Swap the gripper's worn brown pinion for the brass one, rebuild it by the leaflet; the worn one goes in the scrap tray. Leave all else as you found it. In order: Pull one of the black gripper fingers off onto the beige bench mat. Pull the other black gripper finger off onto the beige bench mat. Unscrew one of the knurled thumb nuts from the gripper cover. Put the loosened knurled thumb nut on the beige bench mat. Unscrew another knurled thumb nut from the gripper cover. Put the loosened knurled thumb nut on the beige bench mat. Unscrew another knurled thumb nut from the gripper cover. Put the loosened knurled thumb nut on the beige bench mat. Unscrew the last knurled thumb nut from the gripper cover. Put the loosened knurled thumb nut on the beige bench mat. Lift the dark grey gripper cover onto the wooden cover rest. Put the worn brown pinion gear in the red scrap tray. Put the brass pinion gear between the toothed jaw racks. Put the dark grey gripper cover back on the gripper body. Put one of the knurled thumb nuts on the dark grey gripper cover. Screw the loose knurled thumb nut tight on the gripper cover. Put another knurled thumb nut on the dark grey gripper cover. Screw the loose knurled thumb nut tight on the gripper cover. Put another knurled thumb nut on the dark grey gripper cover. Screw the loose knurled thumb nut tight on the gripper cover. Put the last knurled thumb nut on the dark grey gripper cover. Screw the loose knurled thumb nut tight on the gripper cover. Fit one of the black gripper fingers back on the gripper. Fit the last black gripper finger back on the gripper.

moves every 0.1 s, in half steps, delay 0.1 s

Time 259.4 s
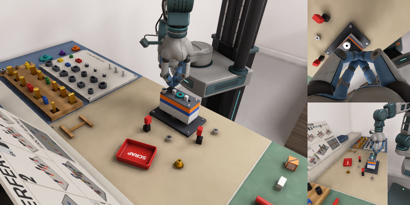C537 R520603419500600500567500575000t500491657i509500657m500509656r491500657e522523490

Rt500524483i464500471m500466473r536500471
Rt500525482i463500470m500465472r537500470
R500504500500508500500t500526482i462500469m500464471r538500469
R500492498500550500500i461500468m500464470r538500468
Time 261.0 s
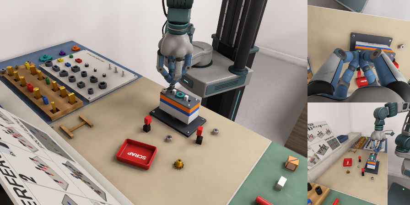C537 R520601419500600500507500400000t500491657i509500657m500510656r491500657e530524490

R500502502500622500500t500501499i498500498m500499499r502500498
R500500500500622500500t500501499
R500500500500624500500
R500500500500624500500m500498498
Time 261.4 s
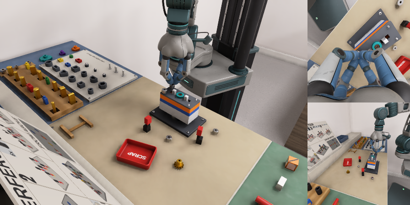C537 R520601419500600500426500433004t500489657i511500657m500512657r489500657e535524489

R500502500500622500500
R500502500500622502500
R500500500500622502500
R500500500500622500500
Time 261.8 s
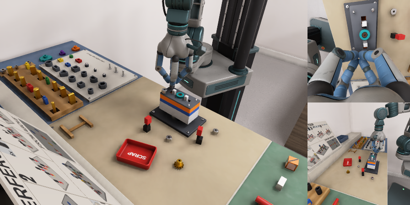C537 R520601419500600500401500516004t500489657i511500657m500512656r489500657e541524487

R500500500500622500500m500497499
R500502502500622500500
R502500500500622502500
R500500500500622502500
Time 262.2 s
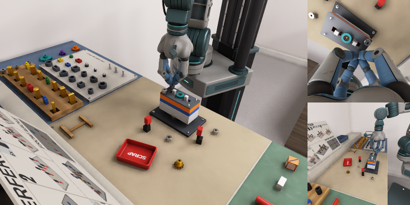C537 R520602419500600500451500587004t500489657i511500657m500512656r489500657e548524484

R500502500500612500500
R500512500500572500500
R500518500500520502500
R500514500500454502500
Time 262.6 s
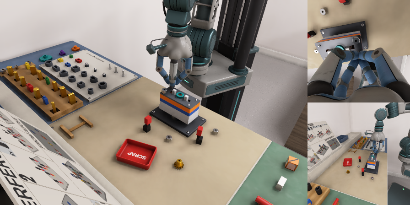C537 R520603419500600500514500599004t500489657i511500657m500512656r489500657e553524482

R500506502500404500500
R498506500500380498500t500513493i480500488m500481489r520500488
R500506500500376498500t500524485i465500474m500467476r535500474
R500506500500374500500t500529479i458500464m500460466r542500464
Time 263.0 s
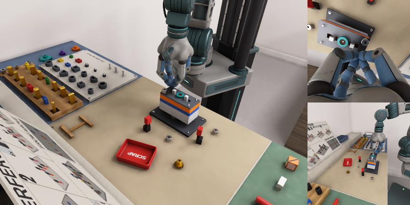C537 R520604419500600500460500592002t500489656i511500657m500511656r489500657e549524483

R500506500500374500500
R498506500502376500500
R498506500502376500500
R498506498500374498500t500528480
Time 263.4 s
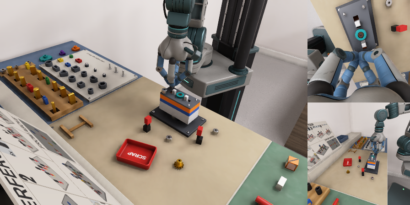C537 R520604419499600500401499515000t500491656i509500656m500510656r491500656e543524486

R498506498500374498500i459500465m500460466r542500465
R498506498500376500500
R498506498500376500500
R498506498500374500500
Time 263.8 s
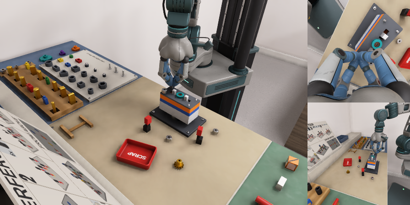C537 R520603420500600500420500441000t500491656i509500656m500510656r491500656e537524488

R500506498502374500500
R500506498502376500500
R500506498500376498500
R500508498500376498500
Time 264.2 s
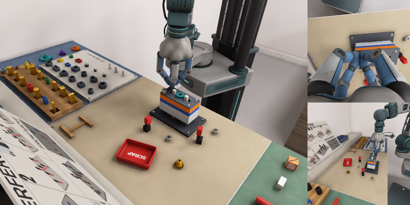C537 R520603420500600501507501400000t500491656i509500656m500510656r491500657e532524489

R500508498500374500500
R500508498500374500500
R500508498500374498500
R500508498500376498500
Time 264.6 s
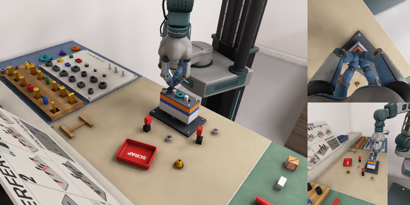C537 R520603420500600500583500444000t500491656i509500656m500510656r491500657e527523489

R500508498500376500500
R500508498500374500500
R500508498500374500500
R500508500500376500500
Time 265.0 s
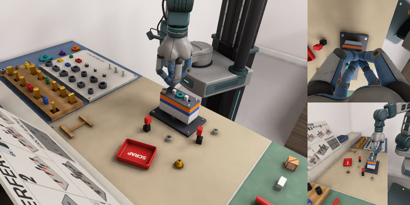C537 R520603419500600500595500530000t500491656i509500656m500510656r491500657e524523490

R500508500500384500500
R500508500500424500500
hold
R500508500502494500500
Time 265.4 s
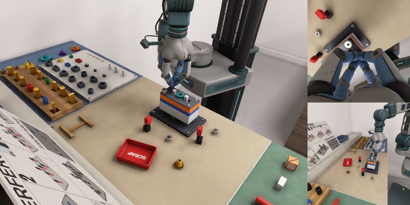C537 R520603419500600500557500582000t500491656i509500656m500510656r491500657e522523490

hold
hold
R500492500500548500500
R500480500500598500500
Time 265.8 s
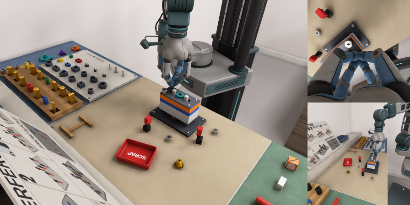C537 R520603419500600500557500582000t500491656i509500656m500510656r491500657e522523490

R500478498500620500500
R500490500500622500500i459500464m500461466r541500464
R500500500500622500500
R500502500500622502500
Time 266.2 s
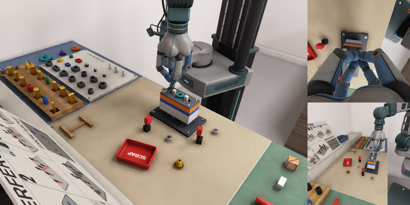C537 R520600419500600500600500506000t500491656i509500656m500509656r491500657e524523490

R500502500502622500500
R500502500500622500500
R500502502500622500500
R500500502500622500500t500524484i465500472m500467473r535500471
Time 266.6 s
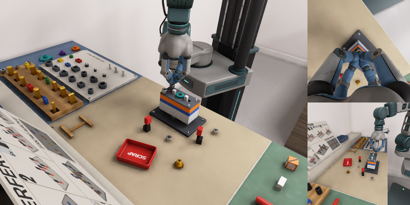C537 R520601419500600500567500426000t500491656i509500656m500509656r491500657e527523490

R500500500500622500500t500518489i472500480m500474482r528500480
R500502498500622500500t500513493i480500487m500482488r520500487
R500500500500622500500t500507496i489500493m500491494r511500493
R500500500500624500500t500501499i497500498m500499499r502500498
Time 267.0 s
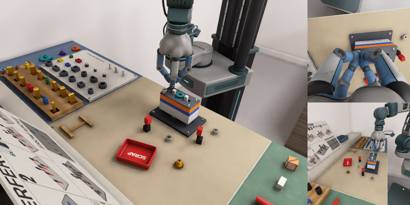C537 R520601419500600500484500401001t500490656i509500657m500510656r491500657e531524490

R500500500500624500500t500501499i497500498m500499499
R500502500500622500500
R500502500500622500500i496500498
R500502500500622500500
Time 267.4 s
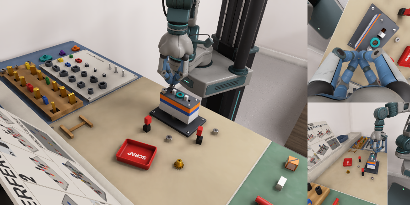C537 R520601419500600500413500451004t500489657i511500657m500512657r489500657e536524488

R500500502500622500500
R500500500500622500500t500502499
R500500500500622502500
R500502500500622502500
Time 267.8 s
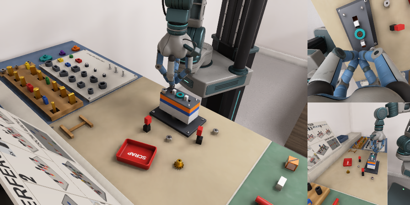C537 R520601419500600500407500538004t500489657i511500657m500512656r489500657e543524486

R500500500500622500500
R500500500500622500500
R500502500500622500500
R502502500500612502500
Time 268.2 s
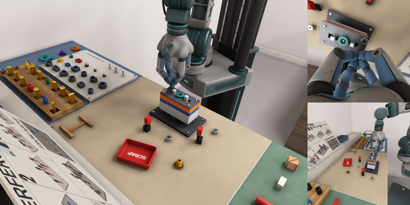C537 R519601419500600500472500596004t500489657i511500657m500512656r489500657e549524484

R500510502500572502500
R500518500500520500500
R500516500500454500500
R500506500500404500500
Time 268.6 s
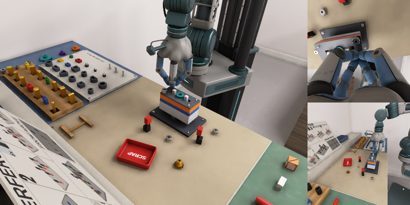C537 R520603419500600500509500600004t500489657i511500657m500512656r489500657e553524482

R500506500500380500500t500513493i480500488m500481489r520500488
R498506500502376500500t500524484i466500474m500467475r535500474
R498506500500374500500t500529479i459500464m500460466r542500464
R498506500500374498500
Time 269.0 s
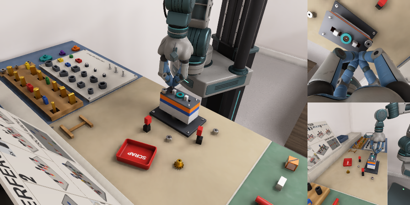C537 R520603419499600500432499573000t500491656i509500656m500510655r491500656e548524484

R498506500500374498500i460500465
R498506498502376500500
R500506498500376500500m500461467
R498506498500376498500t500528480
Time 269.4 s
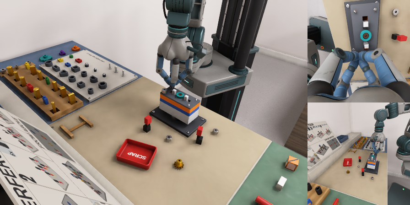C537 R520603419499600500400499492000t500491655i509500656m500509655r491500656e542524486

R498506498500374498500i459500465r541500465
R498506498500374500500
R498506498500376500500
R498508498500376500500
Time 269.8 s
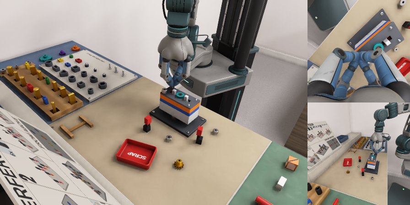C537 R520603419500600500444500417000t500491656i509500656m500509656r491500656e536524488

R498508498500376500500
R498508498500374500500
R500508498502374500500
R500508498500376500500
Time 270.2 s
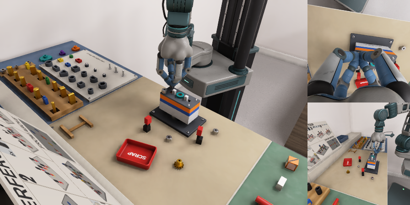C537 R520603420500600500530500405000t500491656i509500656m500509656r491500656e530524489

R500508498500376500500
R500508498500374500500
R500508498500374500500
R500508498500376500500
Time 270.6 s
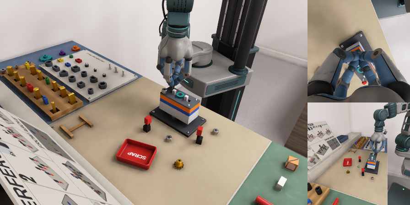C537 R520603420500600500593500464000t500491656i509500656m500509656r491500656e526523489

R500508498500376500500
R500508498500374500500
R500508498500374500500
R500508498500384500500
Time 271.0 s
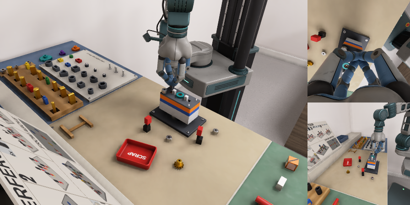C537 R520603419500600500587500550000t500491656i509500656m500509656r491500656e523523490

R500508498500426500500
R500508498500470500500
hold
hold
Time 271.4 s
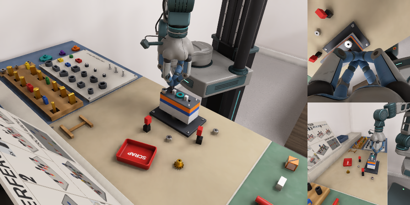C537 R520603419499600500557500582000t500491656i509500656m500509656r491500656e522523489

R500492498500546500500
R500480498500594500500
R500480500498614500500
R500492502498616500500
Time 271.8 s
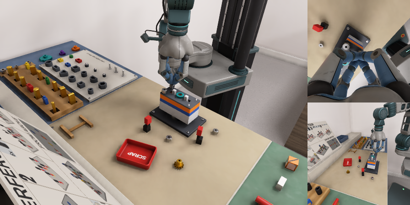C537 R520601419500600500586500550000t500491656i509500656m500509655r491500656e523523490

R500500500500618500500
R500502500502618500500
R500500500500616500500
R500500500500616500500
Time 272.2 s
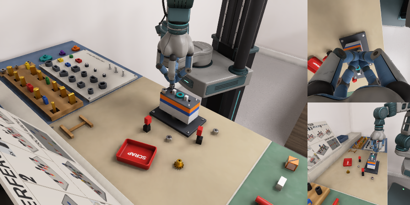C537 R520601419500600500595500468000t500491656i509500656m500509655r491500656e525523490

R500502500500618500500t500526482i462500468m500464470r538500468
R500502500500618500500t500521487i468500476m500470478r532500476
R500500500500616500500t500515491i476500484m500478485r524500484
R500500500500616500500t500509495i485500491m500487492r515500491
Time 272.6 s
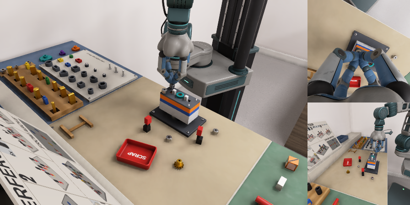C537 R520601419500600500537500407000t500491656i509500657m500509656r491500656e528523490

R500500500500616500500t500503498i494500496m500496497r506500496
R500502500500616500500t500501499i498500498m500499499r502500498
R500502502500618500500t500501499m500499499r503500498
R500500500500618500500
